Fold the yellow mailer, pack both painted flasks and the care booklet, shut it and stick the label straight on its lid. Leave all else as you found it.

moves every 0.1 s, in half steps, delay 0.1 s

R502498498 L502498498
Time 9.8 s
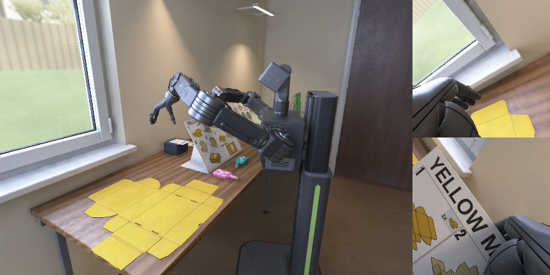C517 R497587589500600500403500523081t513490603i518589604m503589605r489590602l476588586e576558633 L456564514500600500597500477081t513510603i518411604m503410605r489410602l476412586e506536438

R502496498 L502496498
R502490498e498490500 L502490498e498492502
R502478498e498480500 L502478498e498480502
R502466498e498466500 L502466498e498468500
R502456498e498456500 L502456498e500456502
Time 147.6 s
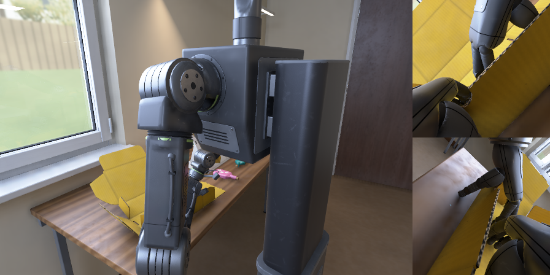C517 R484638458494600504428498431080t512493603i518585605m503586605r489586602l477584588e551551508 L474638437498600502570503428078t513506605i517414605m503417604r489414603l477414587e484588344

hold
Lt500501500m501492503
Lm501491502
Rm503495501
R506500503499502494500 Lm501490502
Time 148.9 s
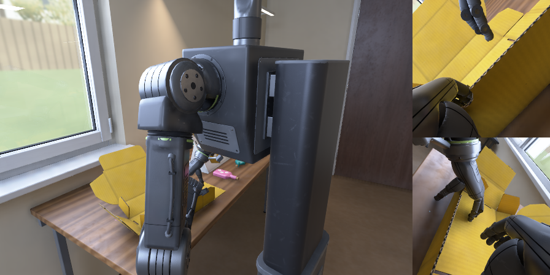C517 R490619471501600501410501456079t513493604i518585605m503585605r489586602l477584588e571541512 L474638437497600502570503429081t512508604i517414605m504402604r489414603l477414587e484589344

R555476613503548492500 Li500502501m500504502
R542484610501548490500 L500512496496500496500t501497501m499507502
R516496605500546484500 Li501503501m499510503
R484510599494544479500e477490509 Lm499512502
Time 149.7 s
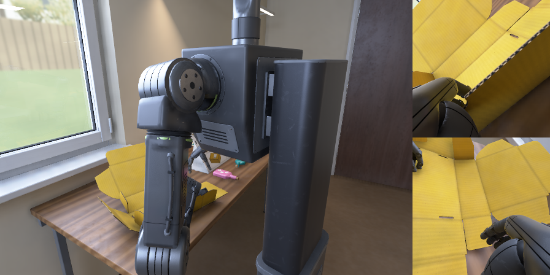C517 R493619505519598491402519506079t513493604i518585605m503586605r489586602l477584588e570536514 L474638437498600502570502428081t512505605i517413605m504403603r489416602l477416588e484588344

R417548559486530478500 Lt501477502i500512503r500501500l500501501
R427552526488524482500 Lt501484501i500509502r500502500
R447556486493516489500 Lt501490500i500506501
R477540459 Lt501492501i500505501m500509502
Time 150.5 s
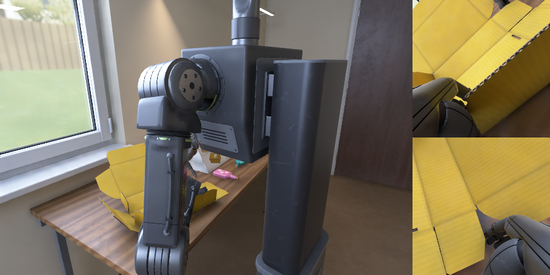C517 R480630507528593478408533522080t513493604i517586605m503586605r489586602l477584588e553543512 L474638437499600501570502429069t512495607i517418607m504409604r490418602l477417589e484588344

R530466453513484524500 Lt501495500m500507501
R525472444519480528500i502498501 Lt501498500i500502501r500501500l500501501
R516478435522480533500 Lt501501500i501501500m500506501
R501484424520482535500 Lt501503500i501500500
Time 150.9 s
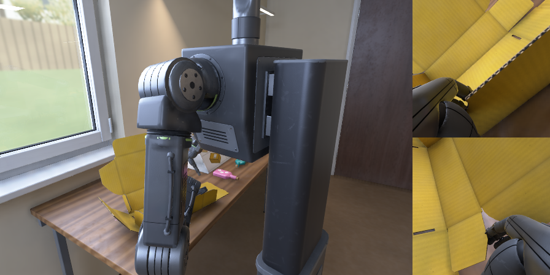C517 R485624500516598489403518517080t513493604i515587604m503585606r489586602l477584588e566541513 L474638437499600501570502429069t512496606i516418606m503410604r490418602l477418589e484588344

R486492414518488534500i503497502 Lt501504499i501499499m501504501
R470504410514498534500i504497502 Lt500505499i501497499
R458518411510510531500 Lt500505499
R451532422507518529500i504499501e482590450 Lt500506499
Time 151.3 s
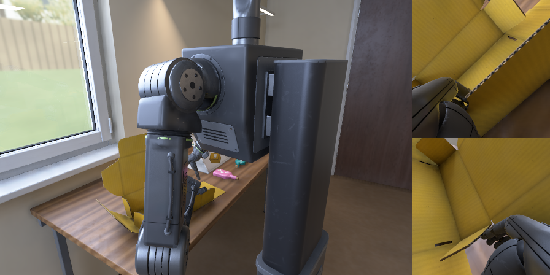C517 R482623487497600500401497513078t513494604i517583606m503585605r489586602l477584588e570550508 L473638437499600501571502429070t513497606i516419606m502410604r490419602l477420590e484588345

R445542435505524525500 Li502497499
R445550453504522517500i501502500
R451552470503516510500 Lt500504499
R464542484502510504500i500503499 L502516496
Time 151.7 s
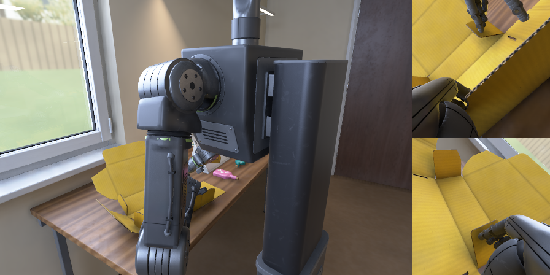C517 R474629478485599504404485523078t513493604i520582606m503586605r489586602l477584588e566561501 L473638437498600501570502429075t513501605i516418606m502410604r490419602l477420590e484589344

R479526493i499503499 Li501497499
R505504495500498500500 Lm502504502
R532488488498490496500
R556480484499482494500i499500500
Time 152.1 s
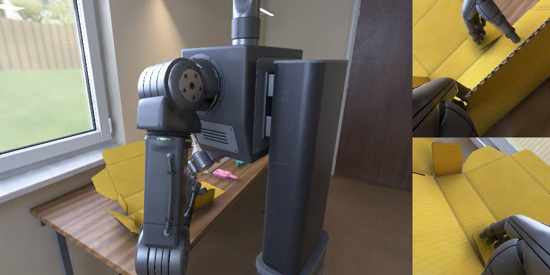C517 R469634476484599505405483527080t513494604i519586605m503586605r489586602l477584588e562566497 L473638437498600502570503429077t513503605i516417606m502410604r490419602l477420590e484588344

R570478484499476494500
R578480491499470492500i499499500
R580486501499466492500
R581490511499464490500e546430538
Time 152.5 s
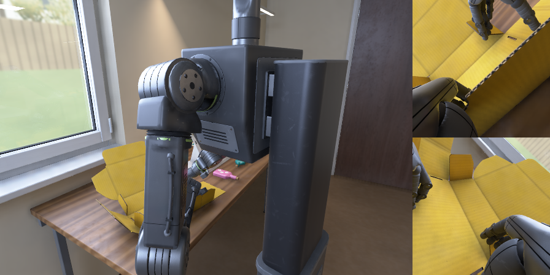C517 R482630473487599502402487513079t513494604i518585605m503586605r489586602l477584588e573558502 L473638437498600502570503429077t513503605i516417606m502409604r490419602l477420590e484588344

R580494521499462488500
R562494523499470490500
R536496516
hold
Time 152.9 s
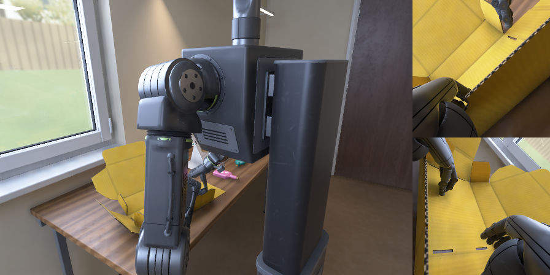C517 R494629476492600500401492494079t513494604i517585605m503586605r489586602l477584588e578548507 L473638437498600502570503429077t513503605i516417606m502409604r490419602l477420590e484588344

R504500502498498498500
hold
hold
hold
